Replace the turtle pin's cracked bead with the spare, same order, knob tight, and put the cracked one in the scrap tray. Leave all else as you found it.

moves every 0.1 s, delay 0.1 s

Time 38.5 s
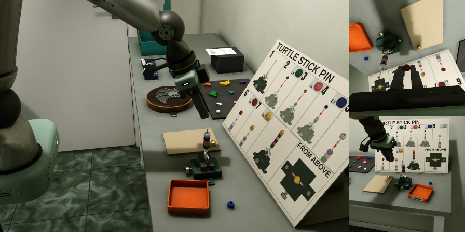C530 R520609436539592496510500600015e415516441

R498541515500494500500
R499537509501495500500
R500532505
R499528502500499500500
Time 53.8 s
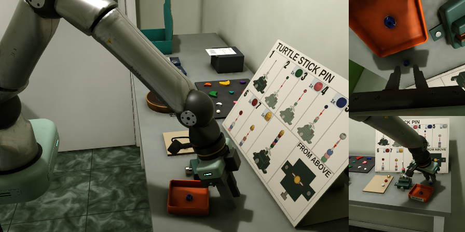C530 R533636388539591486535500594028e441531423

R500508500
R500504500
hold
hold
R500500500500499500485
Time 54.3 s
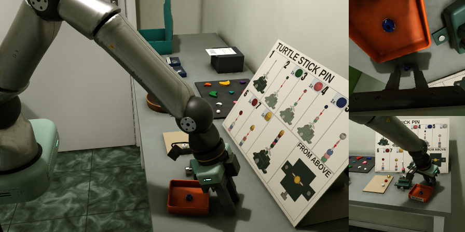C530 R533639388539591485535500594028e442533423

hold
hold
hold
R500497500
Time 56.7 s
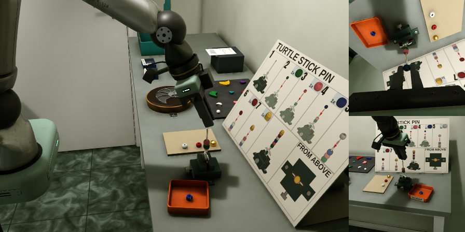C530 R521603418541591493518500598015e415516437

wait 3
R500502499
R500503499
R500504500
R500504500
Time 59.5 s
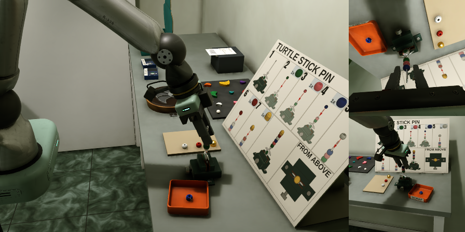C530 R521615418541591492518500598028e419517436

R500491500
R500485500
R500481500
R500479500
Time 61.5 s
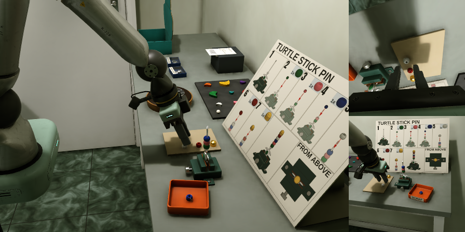C530 R509632442539592499502500600028e419517441

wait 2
R500505500
R500510501
R500512501
R500511500
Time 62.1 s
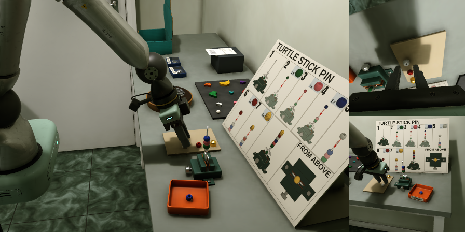C530 R509634442538592499502500600028e420518441

R500508499
hold
R500500500
hold
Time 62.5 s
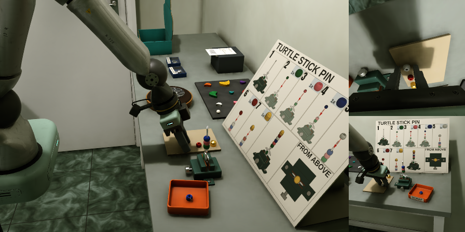C530 R509637442538592499502500600028e423519441

hold
R500500500500499500485
hold
hold
R500500500500500500497
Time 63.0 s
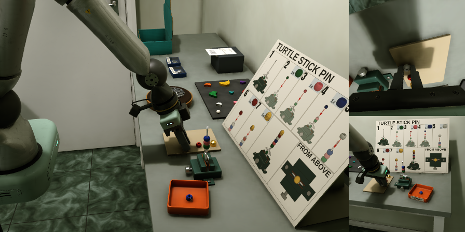C530 R509637442538592500501500600015e423519441

R500498500
R500494500
R500489500
R500487500
R500480499500501500500
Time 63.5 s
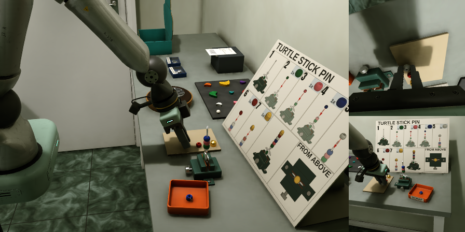C530 R509635442539592500501500600015e421518441

R502469498500502500500
R503459494500504500500
R506454488500505500500
R510454481500506500500
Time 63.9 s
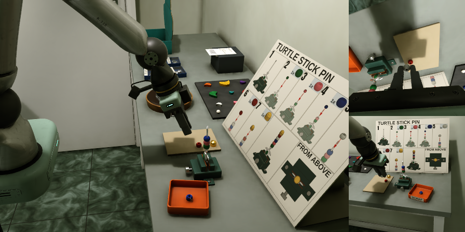C530 R510621441539592498504500600015e413515442

R514458474500506500500
R517467468500506500500
R518477464500505500500
R517491467500504500500
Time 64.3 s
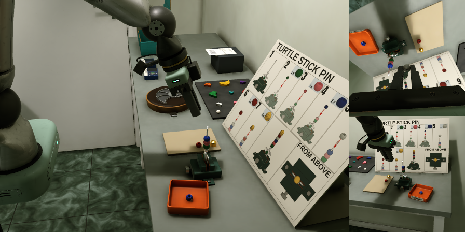C530 R515603430538592495513500599015e410514440

R513505475500503500500
R507510485
R503506494
hold
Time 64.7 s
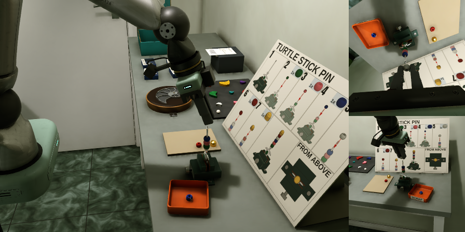C530 R521602419538592494518500598015e416516437

R500501500
hold
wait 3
R500501500
R500503500
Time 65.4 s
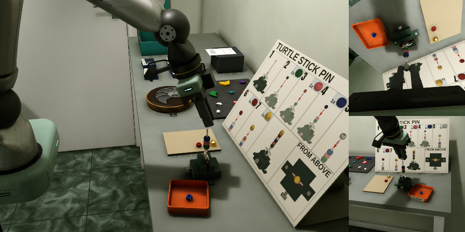C530 R521603418538592493518500598015e416516437

R500504500
R500505500
R500505500
R500505500
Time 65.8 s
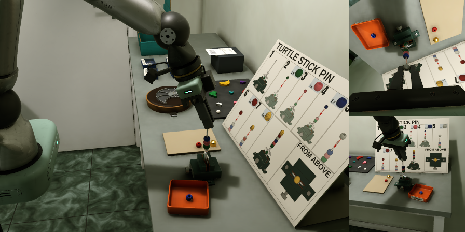C530 R521605418538592493518500598015e417516437

R500506500
R500506500
R500506500
R500505500
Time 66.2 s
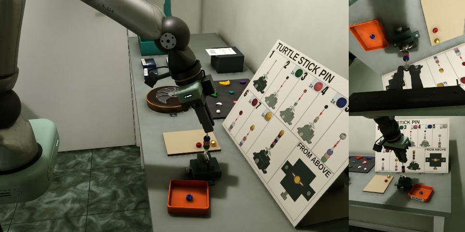C530 R521607418538592493518500598015e418517437

R500505500
R500505500
R500505500
R500505500
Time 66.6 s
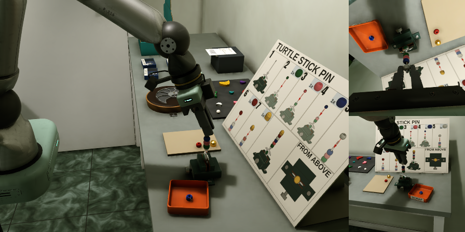C530 R521610418538592493518500598015e418517437

R500505500
R500504500
hold
hold
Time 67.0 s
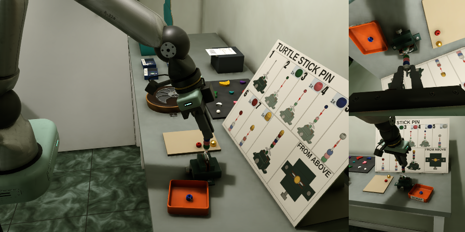C530 R521612418538592493518500598015e419517437

hold
R500500500500501500513
hold
hold
hold
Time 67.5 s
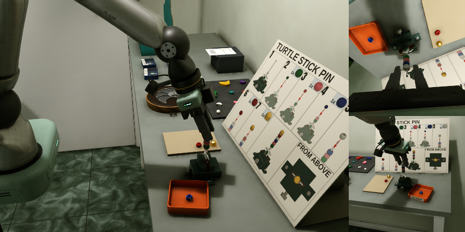C530 R521612418538592493519500598028e419517437

R500496500
R500489500
R499481500
R500476500
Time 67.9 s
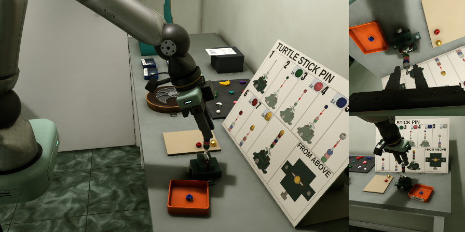C530 R521611418538592493519500598028e418517437

R499477508500499500500
R499482521500497500500
R498495533500496500500
R497514539500495500500
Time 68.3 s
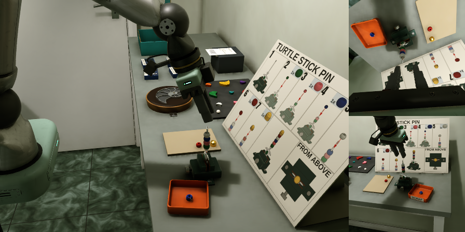C530 R521601421538592494517500598028e414516439

R496530539500494500500
R497541533500493499500
R498545524500493499500
R498545516500494500500
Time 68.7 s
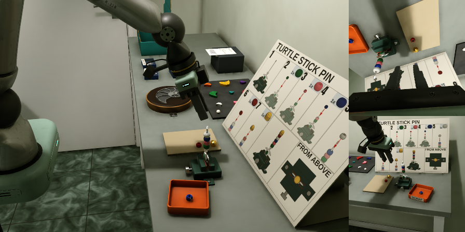C530 R520612439539592497507500600028e416516442

R499539509500496500500
R500531505500497499500
R500520502
R500510500
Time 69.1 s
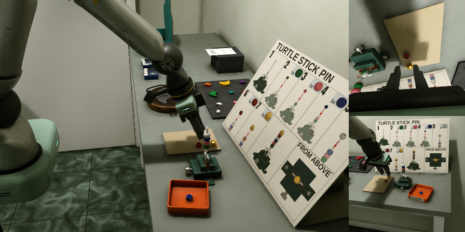C530 R519628443539592500501500600028e424519442

hold
hold
hold
R499505500
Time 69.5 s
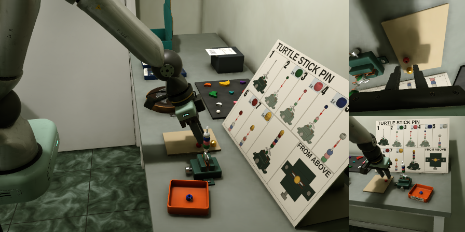C530 R519632444540592500500500600028e426520442

R498510500
R499512500
R500511500
R500507500
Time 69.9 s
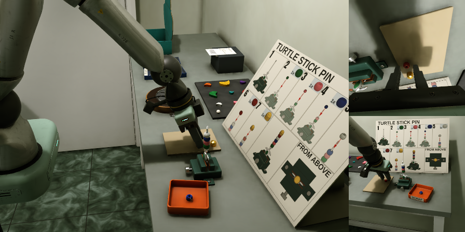C530 R519636444540592500500500600028e428521442

R500503499
hold
hold
hold
R500500500500500500485
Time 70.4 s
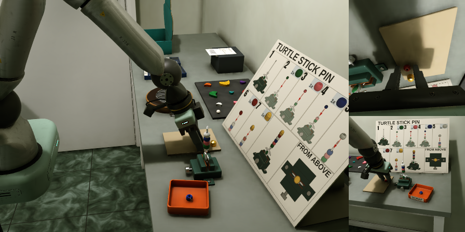C530 R519637443540592500500500600028e429522442

hold
hold
hold
R500498500
R500494500
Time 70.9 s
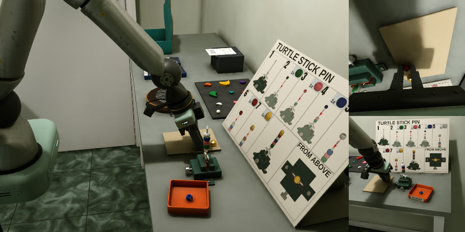C530 R519637443540592500500500600015e429522442

R500490500
R500486500
R500479500e488495496
R500470498500502501500
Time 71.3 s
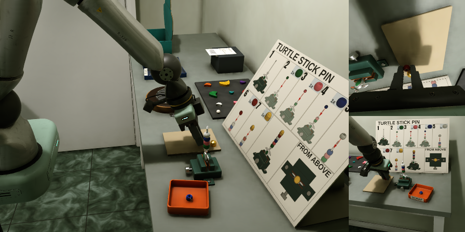C530 R519633443540592500500500600015e426520442

R501460493500504501500
R502454489500505500500
R502454480500506500500
R503458472500507500500
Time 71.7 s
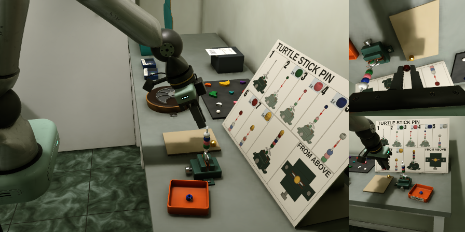C530 R519616440540592498505500600015e418517441

R504466466500507500500
R504477462500506500500
R503491465500504500500
R502505473500503500500
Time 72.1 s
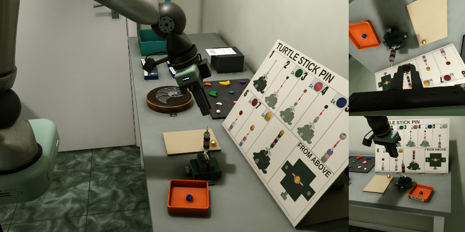C530 R520601426539592494515500599015e413515439

R502509484
R501506493
hold
R500501501
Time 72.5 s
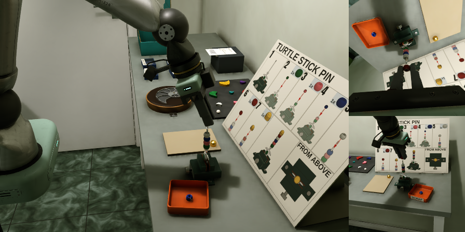C530 R521603418539592493518500598015e415516437

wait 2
R500500500
hold
R500501500
R500503500
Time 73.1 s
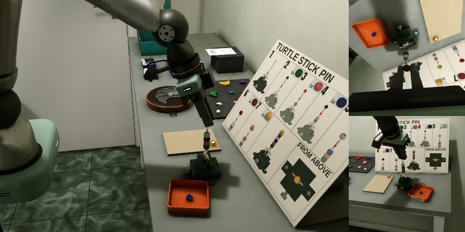C530 R521603418539592493518500598015e415516437

R500504500
R500505500
R499505500
R500505500
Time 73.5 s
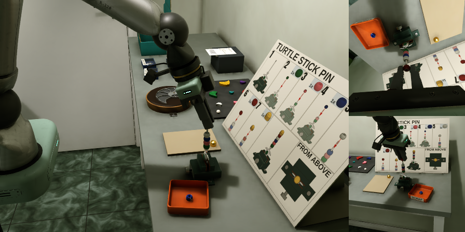C530 R521605418539592493518500598015e416516437

R500505500
R500506500
R500505500
R500505500
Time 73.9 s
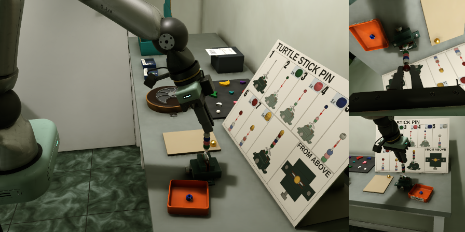C530 R521608418539592493518500598015e417517437

R500505500
R500504500
hold
hold
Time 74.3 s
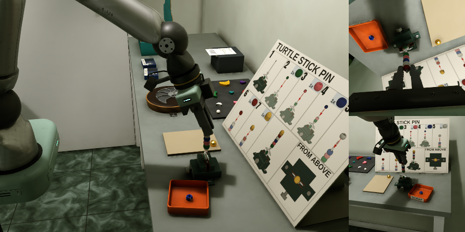C530 R521609418539592493518500598015e417517436

hold
R500500500500500500513
hold
hold
hold
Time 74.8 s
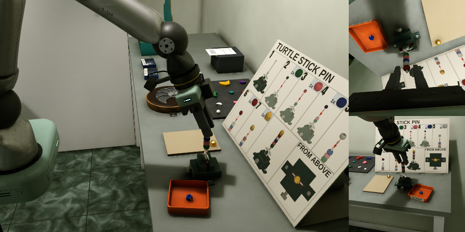C530 R521609418539592493518500598028e418517436

R500497500
R500492500
R500486500
R500482500
R501481506500500501500
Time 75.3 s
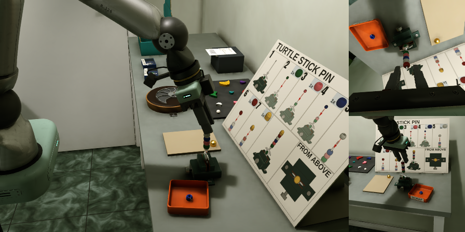C530 R521606418539592493518500598028e416516437

R503483516500499504500
R507493526500497507500
R509507534500496509500
R509519537500495511500
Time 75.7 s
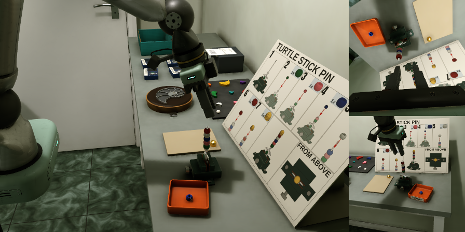C530 R522599425534594494516501599028e417517438

R508528535501494512500
R507535528502494513500
R505540522502494513500
R504540516501495511500
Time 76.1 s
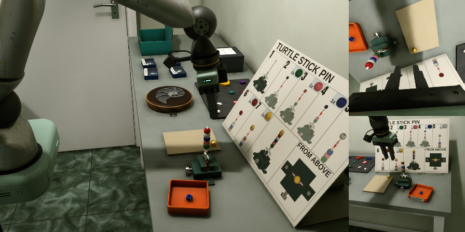C530 R526611440516599497507502600028e431523440

R502537510501496508500
R501531506501497506500
R501524503501498504500
R500516502501498502500
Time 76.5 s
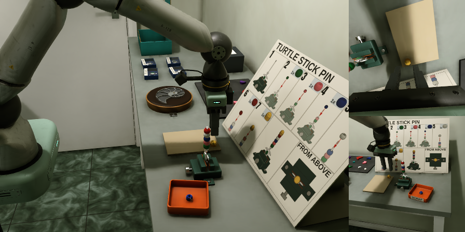C530 R527628445502600499500501600028e444531441

R500508500500499501500
hold
hold
hold
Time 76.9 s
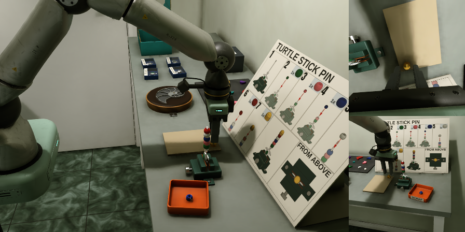C530 R527632445500600500499500600028e446533441

R500505500
R501510500
R501512500
R500511500
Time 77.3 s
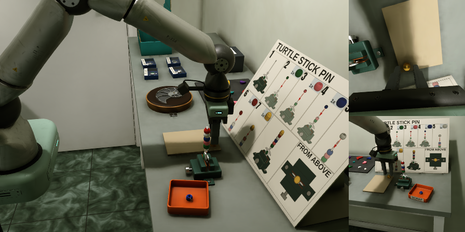C530 R528634445500600500499500600028e447534441

R500507500
R500503500
hold
hold
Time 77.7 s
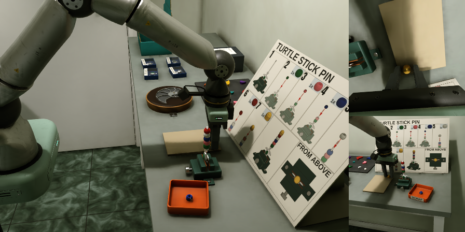C530 R528638445500600500499500600028e448535441

R500501500500500500486
hold
hold
R500500500501500500497
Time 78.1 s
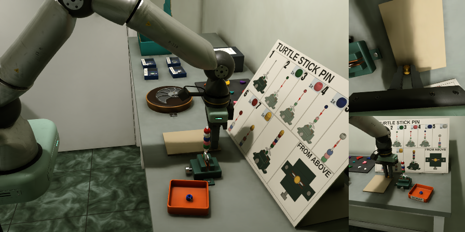C530 R528638445500600500499500600016e448535441

hold
hold
R500499500
R500495500
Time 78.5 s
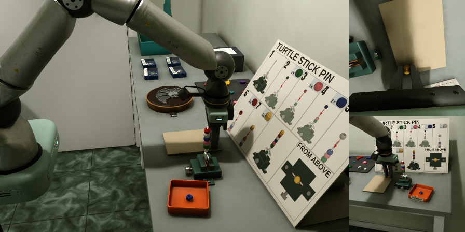C530 R528638445500600500499500600016e448535440

R500490500
R499486500
R500483500500497500500
R500477499500484500500
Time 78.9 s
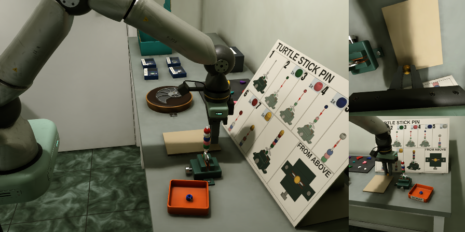C530 R527633445500600500498500600016e447534440

R500472498500469500500
R499471496500461500500
R498474495500458500500
R498476493499458500500
